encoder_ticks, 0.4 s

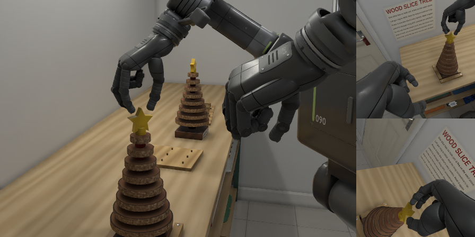R joints 131 32 -105 108 86 -75 75, 478 -78 242, 0 -1 -100, 100 4 0, 24, tips 15 27 124, 23 67 126, 6 67 125, -10 40 66, -21 39 59. L joints 88 70 -49 115 109 -80 31, 388 224 272, -18 -36 -91, -89 45 0, 20, tips 15 -22 124, 15 -71 126, 7 -43 74, -10 -40 66, -22 -39 60. Torso joints 266. Base. Camera 637 672 432, -29 -92 -27, -95 30 1
3542,2407,851,3282,3025,1198,2907,24,15,27,124,23,67,126,6,67,125,-10,40,66,-21,39,59,3054,2846,1488,3352,3294,1136,2398,20,15,-22,124,15,-71,126,7,-43,74,-10,-40,66,-22,-39,60,266,0,0,2048

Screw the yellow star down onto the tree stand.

3408,2510,977,3213,3205,1334,2240,24,15,27,124,23,67,126,6,67,125,-10,40,65,-21,39,60,3055,2846,1489,3351,3295,1134,2398,20,15,-22,124,15,-71,126,7,-43,74,-10,-40,66,-22,-39,60,265,0,0,2048
